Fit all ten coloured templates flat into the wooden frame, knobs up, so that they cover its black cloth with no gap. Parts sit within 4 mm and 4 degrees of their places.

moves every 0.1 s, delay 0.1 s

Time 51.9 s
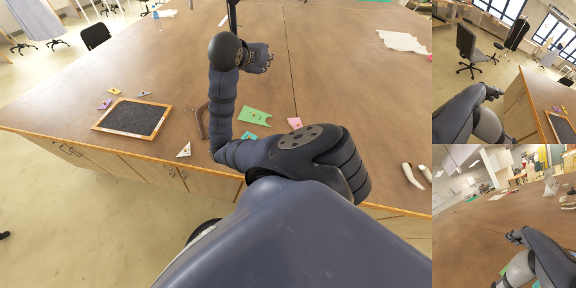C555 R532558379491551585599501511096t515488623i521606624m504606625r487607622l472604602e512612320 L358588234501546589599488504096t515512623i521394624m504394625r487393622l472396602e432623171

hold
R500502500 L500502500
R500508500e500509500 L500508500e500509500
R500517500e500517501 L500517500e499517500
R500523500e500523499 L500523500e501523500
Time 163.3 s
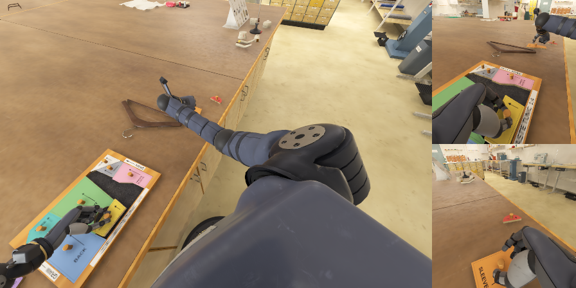C555 R465637413476579557593500538024t515520624i515574625m506543574r490540566l478540559e516609327 L414635268555581522538500407002t515465624i516441625m507455563r490457556l478458551e419610160

L500503500500500500500m500500502r500501502l501501502
R501500500 Lm500500503r500501502
Lr500501502l500501502
L499500500
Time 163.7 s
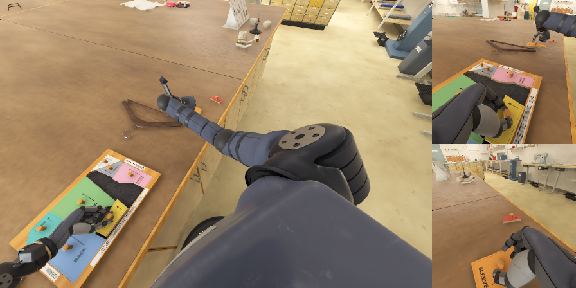C555 R465637413476579557593500538024t515520624i515574625m506543574r490540566l478540559e517609327 L415637269555581522538500407002t516465625i516440625m507455566r490458559l479459553e420611160

R500500500 L497501499501499500500
R499500500 L496501498502498500500
L497502498
L499503499
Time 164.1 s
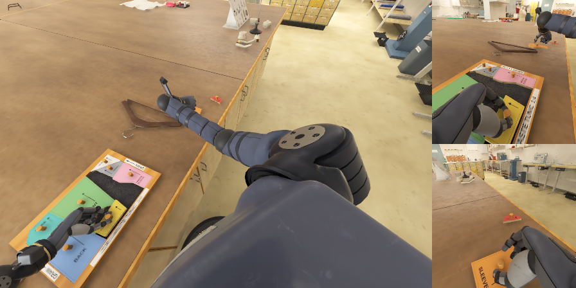C555 R465637413476579557593500538024t515520624i515574625m506543574r490540566l478540559e517609327 L414637268554580524539501408002t516465625i516440625m507455566r490459559l478460554e421611159

L500505500
L501506500
L501506500
L500505500
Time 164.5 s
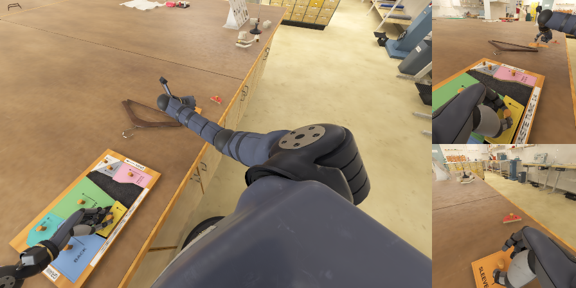C555 R465637413476579557593500538024t515520624i515574625m506543574r490540566l478540559e516609327 L413640268554580524540501408002t516465625i516440625m507455566r490459559l478460554e422611159

L499504498
L499502497
L500501496
L500500496
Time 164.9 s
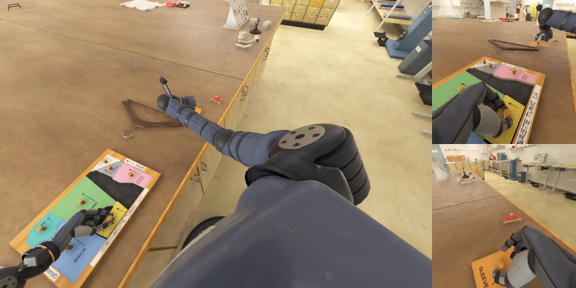C555 R465637413476579557593500538024t515520624i515574625m506543574r490540566l478540559e516609327 L413641267554580525540501408002t516465625i516440625m507455566r490459559l478460554e422611158

hold
Li500506498
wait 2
R501505501t500504501i500495500 Lt500498499i500503499
R502511502 L500500500500500501500t501500500i501500500
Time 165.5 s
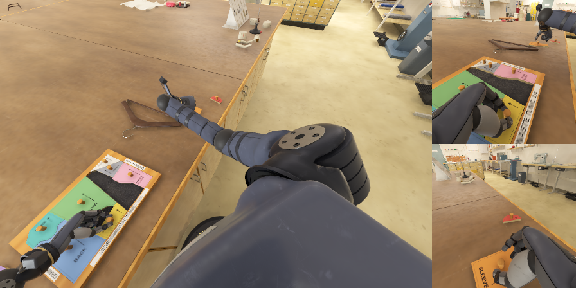C555 R465637413476579557593500538023t515520624i515573625m506543574r490540566l478540559e516609327 L413641267554580525540501408002t516465625i516440625m507455566r490459559l478460554e423611157

R501513501t500504500i500495500 Lt500501500i500498500
R500511501t500505500i500495500 Lt500503500i500497500
R500508500t500505500i500495500 L500499500t500504500i500496500
R500505500t500504500i500495500 L500496500t500509500i500492500m500500502r500500502l500500501
